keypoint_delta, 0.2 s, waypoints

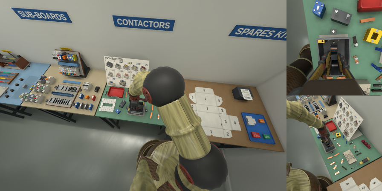R -58 861 348, 0 100 0, 13 0 99, 24. Camera 929, 0 88 47, 100 0 0

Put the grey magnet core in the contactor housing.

R500505501499500504499500494
